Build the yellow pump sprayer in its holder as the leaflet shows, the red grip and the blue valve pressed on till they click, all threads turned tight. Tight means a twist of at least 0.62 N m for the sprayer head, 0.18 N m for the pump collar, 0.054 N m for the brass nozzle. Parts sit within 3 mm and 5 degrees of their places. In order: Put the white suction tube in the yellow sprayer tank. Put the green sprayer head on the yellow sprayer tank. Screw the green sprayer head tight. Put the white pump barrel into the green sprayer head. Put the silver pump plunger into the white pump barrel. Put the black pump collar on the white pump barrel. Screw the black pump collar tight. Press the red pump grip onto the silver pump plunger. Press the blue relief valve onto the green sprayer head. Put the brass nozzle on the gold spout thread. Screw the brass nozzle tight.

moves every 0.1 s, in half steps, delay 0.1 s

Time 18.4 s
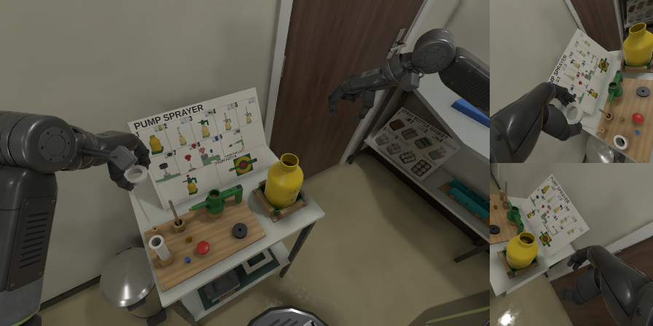C550 R573601379500600500414500551046t515516624i524577625m506577625r490540566l479539560e657578329 L446595323500600500482500402035t515479624i524428626m506430625r490459558l479459552e435592238

L521394505r499499499l500499499
L546414515
L575450526
L596478535t501489498r500498499e524480549
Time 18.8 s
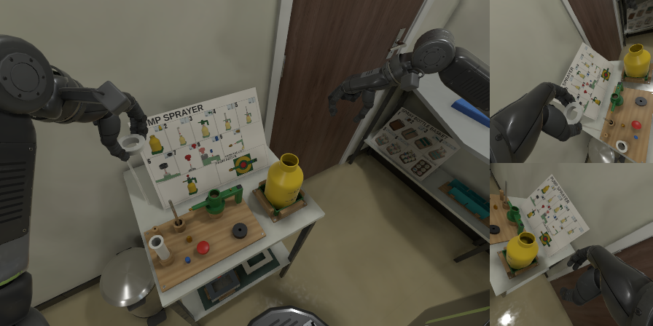C550 R573601379500600500414500551046t515516624i524577625m506577625r490540566l479539560e657578329 L455578327500600500482500402035t515480624i523429625m506431625r490459557l478459551e437582249

L604490539502500499500e529488551
L603494537i500506499
L602498535503500501500
L602496535503500501500
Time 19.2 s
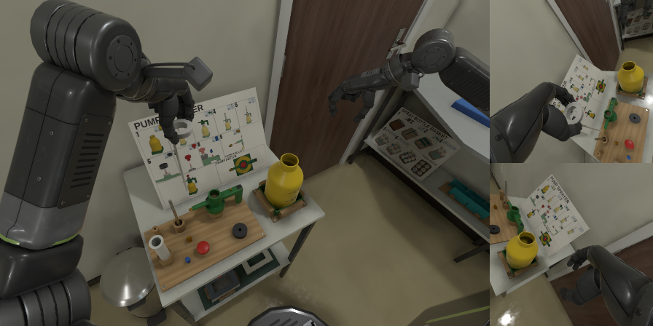C550 R573601379500600500414500551046t515516624i524577625m506577625r490540566l479539560e657578329 L474577334500600500482500402034t515479624i524429625m507431625r490457556l478458551e442580257

L603496537
L603498537502500499500
L601496538504500499500
L603496537e551470545
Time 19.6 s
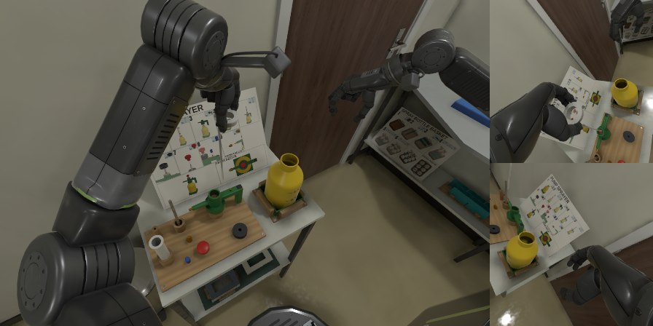C550 R574601379500600500414500551046t515516624i524577625m506577625r490540566l479539560e657578329 L499576344500600502482502402034t515479624i524429625m507431625r490457556l478458551e456577272

L600496536e551462541
L600496536503500501500e560466542
L603496537
L603496537
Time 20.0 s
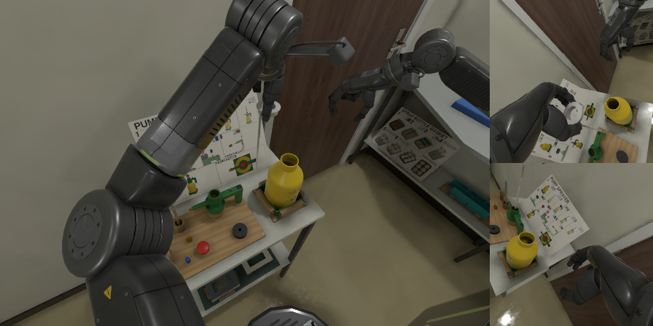C550 R573601379500600500414500551046t515516624i524577625m506577625r490540566l479539560e657578329 L518576352499600503482502402034t515479624i524429625m507431625r490457556l478458551e464572279

L600496536502500499500e569458532
Re498506501 L588496530504500499500e554446519
L561496520e540454511
L536494510e528468507
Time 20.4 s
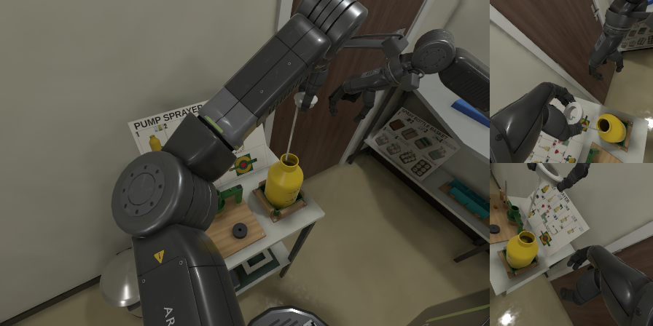C550 R574601380500600500414500551046t515516624i524577625m506577625r490540566l479539560e657579329 L538576360499600503482503402034t515479624i524429625m507431625r490457556l478458551e479564286

L513498502e514486503
hold
hold
hold
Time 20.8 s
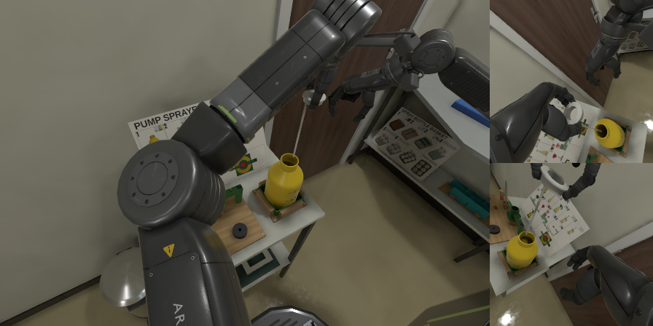C550 R573601379500600500414500551046t515516624i524577625m506577625r490540566l479539560e656579329 L541576361500600504482504402034t515479624i524429625m507431625r490457556l478458551e482560286

hold
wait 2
L496498495
hold
hold
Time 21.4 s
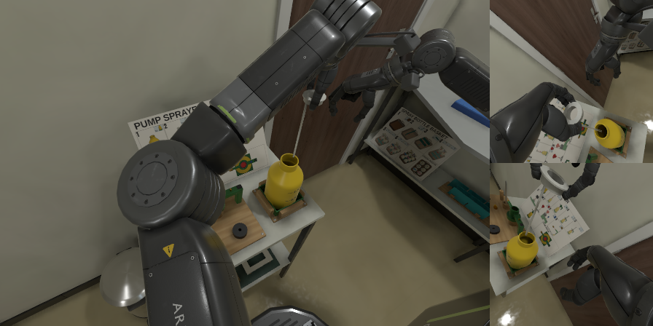C550 R573601379500600500414500551046t515516624i524577625m506577625r490540566l479539560e656579329 L541576361500600504482504402034t515479624i524429625m507431625r490457556l478458551e481560286

hold
L499518496503500501500e490498495
L496540495503500503500e483502494
L492558495505500502500e472500489
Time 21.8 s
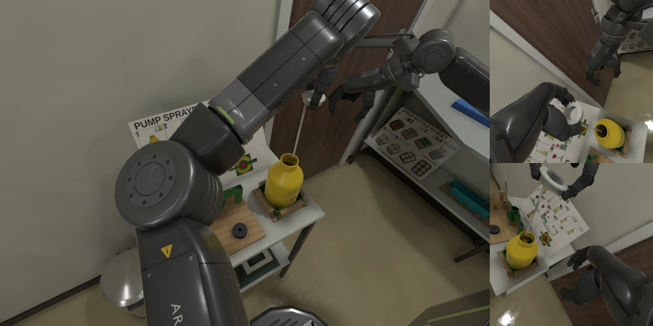C550 R573601379500600500414500551046t515516624i524577625m506577625r490540566l479539560e656579329 L541577361499600505482504402034t515479624i524429625m507431625r490457556l478458551e480560286

L492572495505500502500e473512491
L492578495e480530497
L493586494e485544499
L493584494
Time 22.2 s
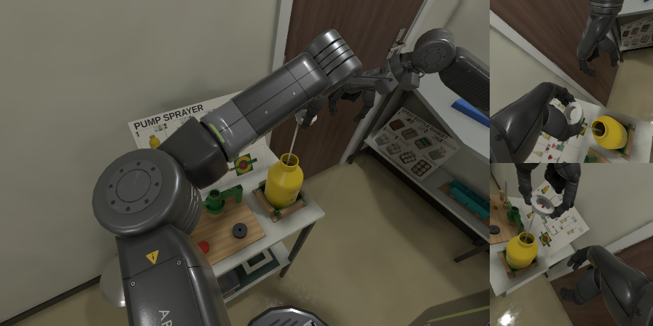C550 R573601379500600500414500551046t515516624i524577625m506577625r490540566l479539560e656579329 L539592360497600508482507402034t515479624i524429625m507431625r490457556l478458551e475562284

L493578494
L491574493
L488566491
L491554493
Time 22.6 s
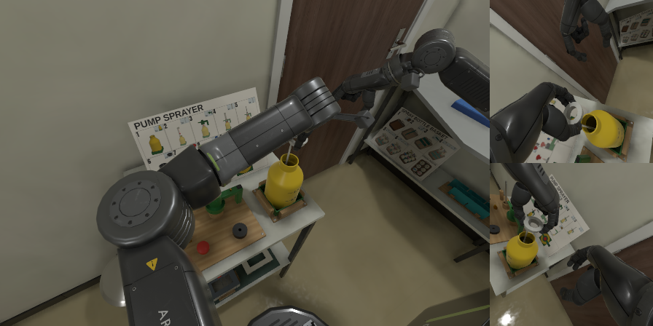C550 R573601379500600500414500551046t515516624i524577625m506577625r490540566l479539560e656579329 L538609360497600507482507402034t515479624i524429625m507431625r490457556l478458551e472572283

L493546492
L496534495
L499528496e499512498
L499524496e503504501
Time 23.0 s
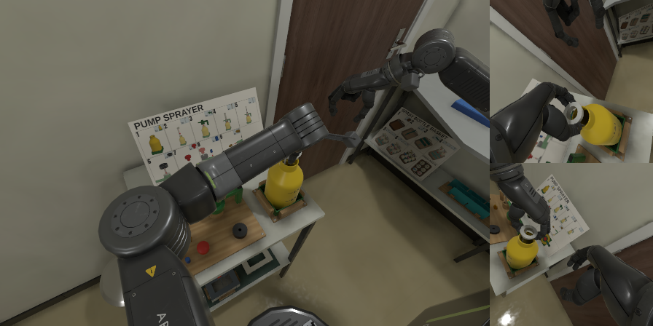C550 R573601379500600500414500551046t515516624i524577625m506577625r490540566l479539560e656579329 L536619359498600507482507402034t515479624i524429625m507431625r490457556l478458551e470578282

L499520496e503508501
L499512496
hold
Lt502490498m499505498
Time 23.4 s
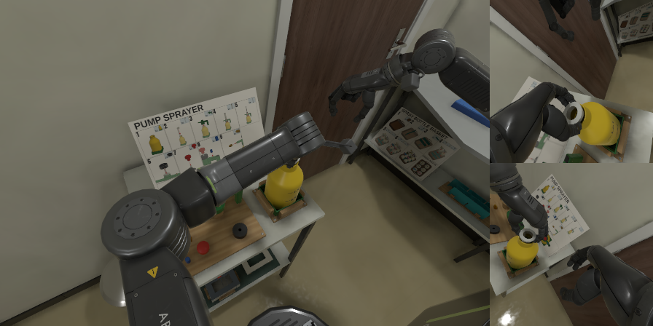C550 R573601379500600500414500551046t515516624i524577625m506577625r490540566l479539560e656579329 L536624359498600508482507402034t515479624i524429625m507431625r490457556l478458551e470580282

hold
hold
L499502498t501495499i499503499m500502499
L499504498t499500500i500500501m501500500
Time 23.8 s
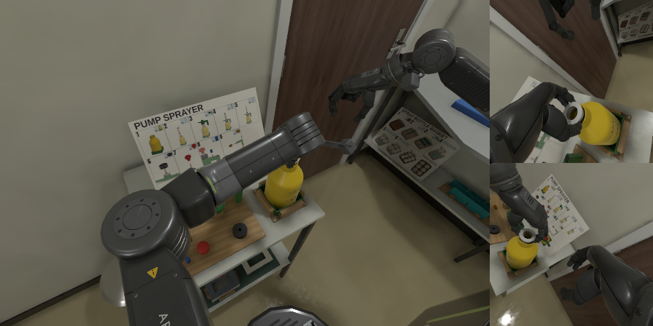C550 R573601379500600500414500551046t515516624i524577625m506577625r490540566l479539560e656579329 L536624359498600507482507402034t516479624i524429625m506431625r490457556l478458551e470580282

L499508498t500501500i500499500m501499500
L499510496t500501500i500499500m500498500
Lt500502500i500498499m500498500
L497510497t500503501i500497500m500497501
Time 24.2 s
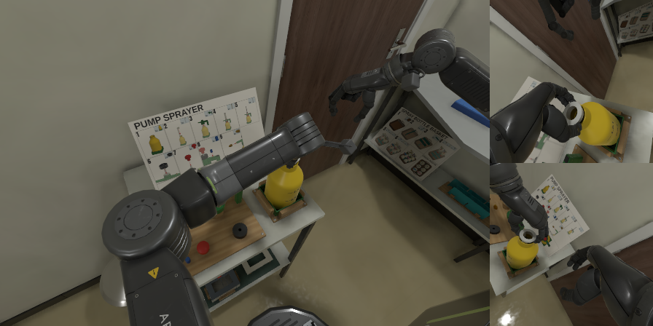C550 R573601379500600500414500551046t515516624i524577625m506577625r490540566l479539560e656579329 L536624359498600507482507402037t515480623i524427626m506429625r490457556l478458551e470580282

Lt501510501i500490500m500488501r500501504l500500502
L497506497t501514501m500484501l500501503
L497488499t500511500m500482501r500503504l501503504
R495498498 L497464499t500502500m500485501r500501505l501502505
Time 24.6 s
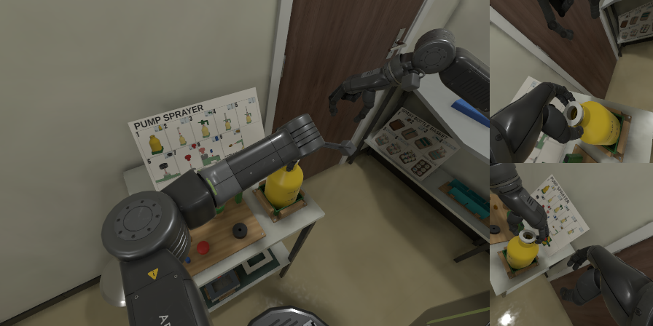C550 R573601379500600500414500551046t515516624i524577625m506577625r490540566l479539560e656579329 L536624358497600508482507402053t515489624i524419625m506424624r490458559l478459553e470581282

R479498489500496500500 L491428493t500497500i500499500m500499500r500501505l500500503
R458498477502490499500 L480412482500504500500m500505500r500500504l500500503
R430500466502486499500e463500526 L452430462500510500500e456462472
R406502460500482500500 L427460446498514501500m500503500
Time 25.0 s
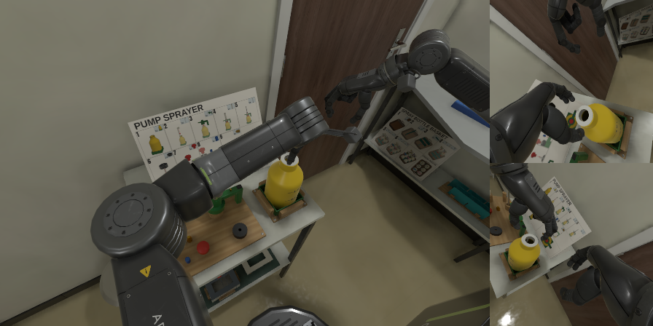C550 R568602377500600500412500547046t515516624i524577625m506577625r490540566l479539560e652580333 L534611357497600508480507402060t515491624i524417625m506414625r490460565l478461558e465573279

R395504458500478500500 L412480439497516499500r500500501l500500501
R394504456500478500500 L411488437497518499500
R399504456500478500500 L413490436496518499500
R401504457500480500500 L415490435496516499500
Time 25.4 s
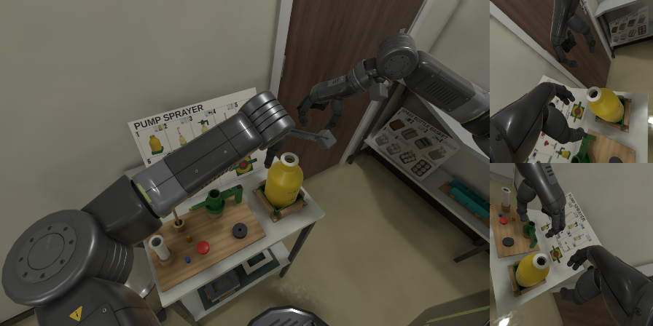C550 R549603369500600500406500535046t515516624i524577625m506577625r490540566l479539560e641581339 L518607346498600507470506405059t515490624i524417625m506416625r490460566l478461559e452573269

R399504456500478500500e418500526 L413490436496516499500e436500419
R399502456503478501500 L413490436496518501500
R399504456503478501500 L413488436498518501500
R399504456500480500500 L413490438497516499500
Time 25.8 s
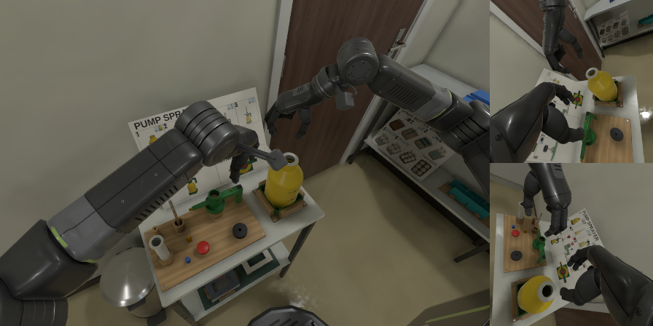C550 R525604360500600500402500518046t515516624i524577625m506577625r490540566l479539560e619582345 L498605331499600505457504410059t515490624i524417625m506416625r490460566l478461559e436574247

R397506457500480500500 L413492438496516499500
R399508456501478502500 L413490438496516499500
R404518459501476502500 L415490437496516499500
R412530462501474502500 L416490439496516499500e482498421
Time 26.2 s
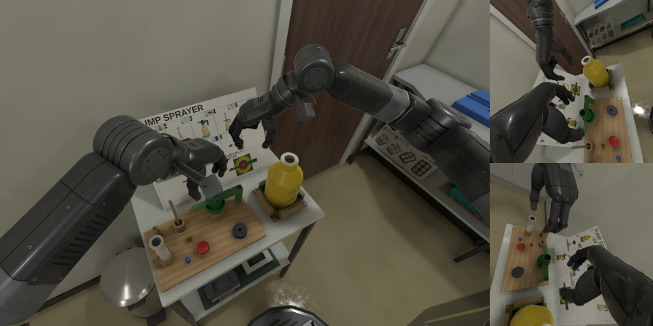C550 R506606352501600500400501504046t515516624i524577625m506577625r490540566l479539560e603583345 L482603320500600503448503415059t515490624i524417625m506416625r490460566l478461559e431576233

R424548468501472502500 L419490440496518501500
R440562475501470502500 L422488443498516501500
R460576483500472500500 L440494454496512499500
R472582489501472502500 L459492468498508501500
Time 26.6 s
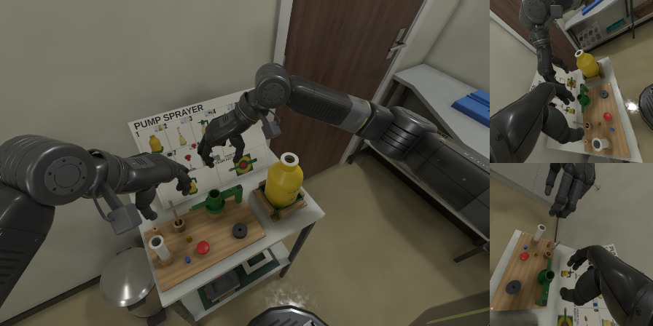C550 R488617345501600500402501481046t515516624i524577625m506577625r490540566l479539560e585588341 L462602306500600501438501422059t515490624i524417625m506416625r490460566l478461559e428576216

R482586492501472502500 L482496485498506501500
R486586492501474502500 L496498495
R490570495500478500500e476528486
R492552496500484500500e477518489
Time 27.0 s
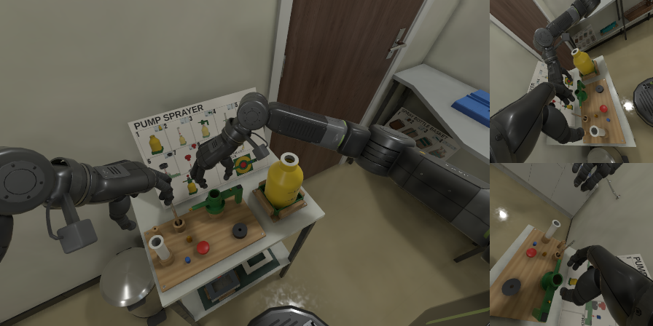C550 R484635343500600500407500463046t515516624i524577625m506577625r490540566l479539560e579597337 L458601303501600500435501424059t515490624i524417625m506416625r490460566l478461559e428576214

R497524497501492502500 L504496499
hold
R504498501500500500500
hold
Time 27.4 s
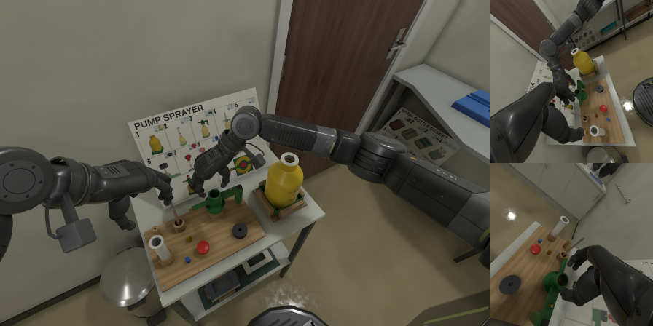C550 R482640342500600500409500458046t515516624i524577625m506577625r490540566l479539560e578598337 L458601303501600500435500424059t515490624i524417625m506416625r490460566l478461559e428576214

hold
hold
hold
R504496501 L505498502
hold
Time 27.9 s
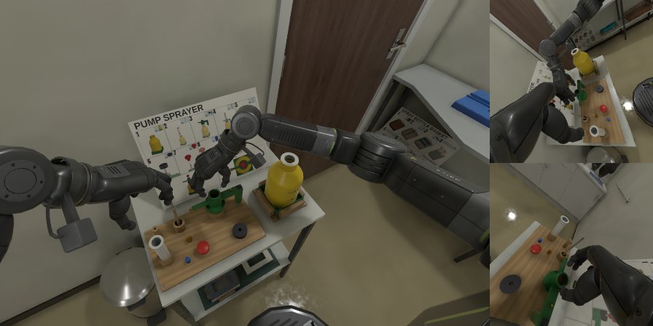C550 R483640343500600500409500458046t515516624i524577625m506577625r490540566l479539560e578598337 L458601303500600500435500424059t515490624i524417625m506416625r490460566l478461559e428576214

hold
R504498499
hold
hold
R504510499 Lt500495500i500505500m500505500
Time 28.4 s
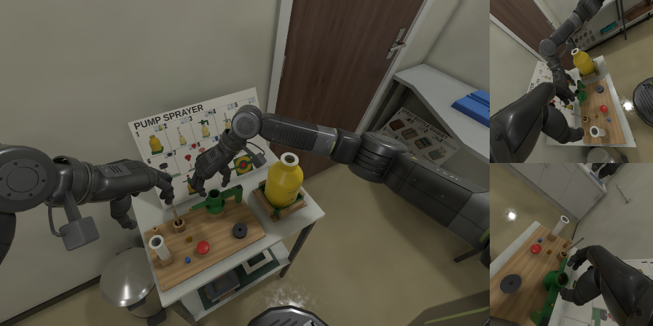C550 R483640343500600500409500458046t515516624i524577625m506577625r490540566l479539560e578598337 L458601303500600500435500424059t515490624i524417625m506416625r490460566l478461559e428577215

R504520499
R504528499 Lt500495500i500505500m500505500
R502526499 Lt499496500i500503500m500504500
R502526499 Lt500496500m500502500r500500499
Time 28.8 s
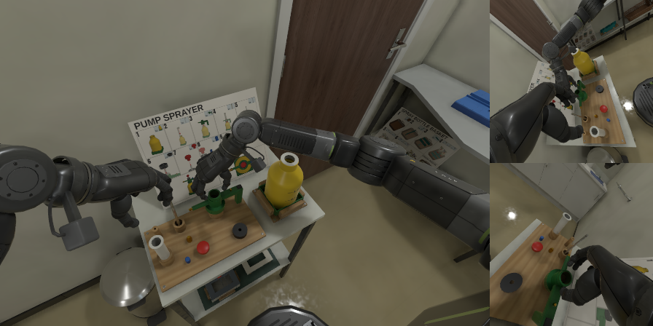C550 R483646343500600500409500458046t515516624i524577625m506577625r490540566l479539560e578601336 L458601303500600500435500424047t515485624i524423625m506422625r490460566l478461559e428577215

R504522499 Lt500499500m500501500r500500499
R504512499 Lt500498500i500502500m500502500
Lt499500500i500501500m500501500r500500501
Lt499500500
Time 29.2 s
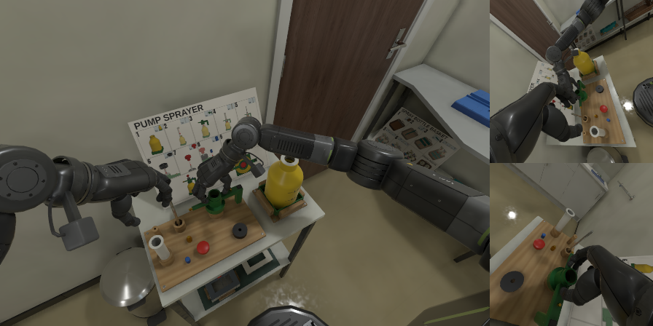C550 R483649343500600500409500458046t515516624i524577625m506577625r490540566l479539560e578602335 L458601303500600500435500424043t515483624i524424625m506424625r490460566l478461559e428577215

R502498499 Lt500501500i500499500m500499500
hold
Rt500505500i500495500m500495500
hold
Rt500505500i500495500m500495500 Lt500499500
Rt500504500i500495500m500495500
Rt500503500i500495500m500495500
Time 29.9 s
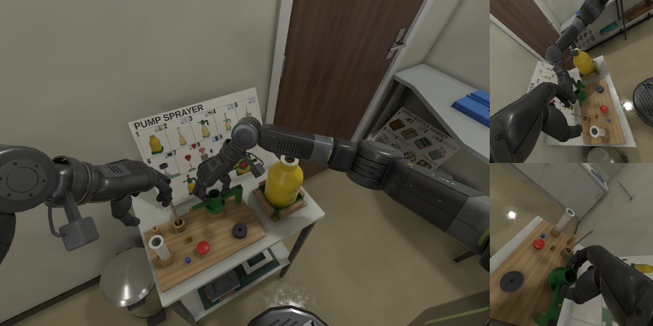C550 R483649343500600500409500458037t515521624i524573625m506573625r490540566l479539560e578602335 L458601303500600500435500424045t515483624i524424625m506424625r490460566l478461559e428577215

Rt500503500i500499500m500500499
Ri500498500m500498499
Rt501511498i499494499m500494498r500501498l500500498
Rt501514497i499491498m500491498r500500497l501500497
Rr500500497
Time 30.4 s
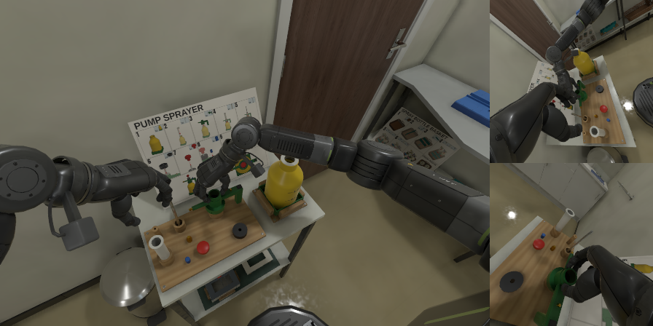C550 R483649343500600500409500458031t516524624i524570626m506570625r490540564l479539558e578602335 L458601303500600500435500424044t515483624i524424625m506424625r490460566l478461559e428577215

R504486499t501514497i499490498m500491498r500500497l501501497
R504466499i499491498r500500497
R503434501t501515496i499491498m500491497r500500497l500500498
R504408501t501514496i499492498r500500497l500500498
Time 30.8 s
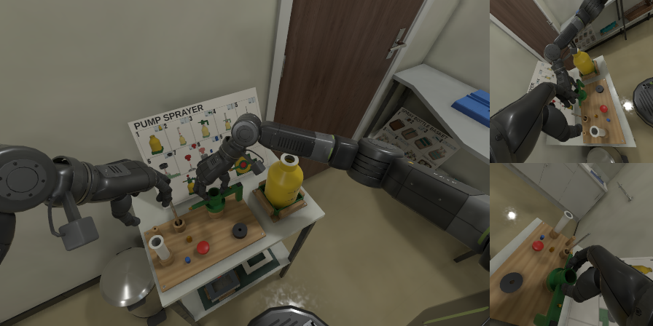C550 R483645343500600500409500458029t515525624i524568626m506569626r490540561l479540555e578601336 L458601303501600500435500424044t515483624i524424625m506424625r490460566l478461559e428577215

R504392499t501515496l500500498e497444516
R504386499t501514497r500501498l500501498e492438514
R502386499t501516496i499491498m499491497l500501498e486438509
R501386497t501519495m499490497r499501498e487440505
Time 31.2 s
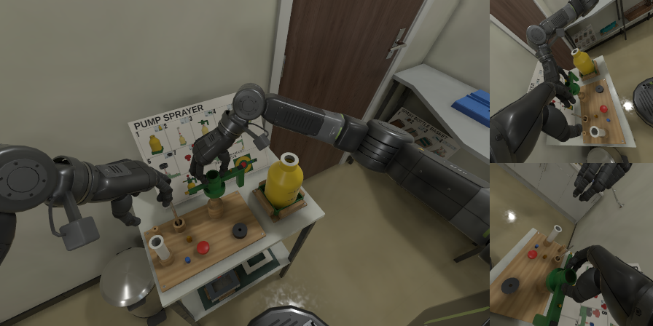C550 R483623343500600500409500458029t515524624i524568625m506569625r491541558l479540552e578591339 L459601303500600500435500424044t515483624i524424625m506424625r490460566l478461559e428577215

R513392502500498500500t502521494i498490497m500489496r499501499l500501499e494442507
R535396508500494500500e510448509
R564422517500490500500r500502499e533464515
R587452523500486500500
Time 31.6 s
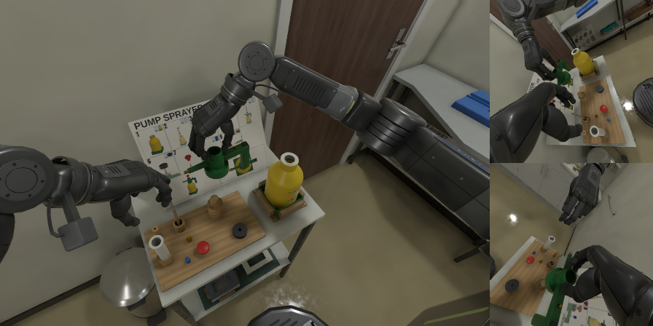C550 R487602344500600500411500455028t515525624i524568625m507568625r490542557l478541551e578579340 L458601303501600500435500424044t515483624i524424625m506424625r490460566l478461559e428577215

R602476529500482500500
R607490529498482501500
R609494530499482498500
R609496530499482498500
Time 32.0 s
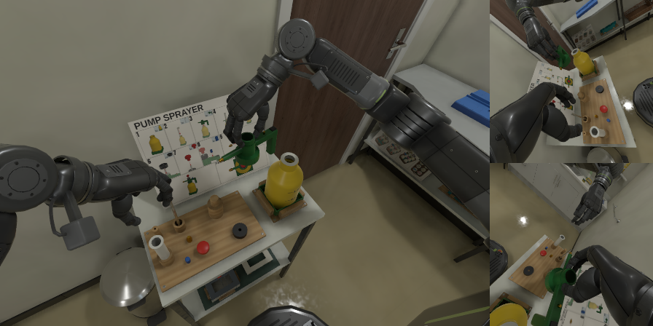C550 R511597351499600500417500444028t515525624i524568625m507568625r490543556l478542551e596579345 L459601304500600500435500424044t515483624i524424625m506424625r490460566l478461559e428577215

R608498528499480498500e572502505
R609500530500480500500
R593510526500484500500
R569530519499488498500
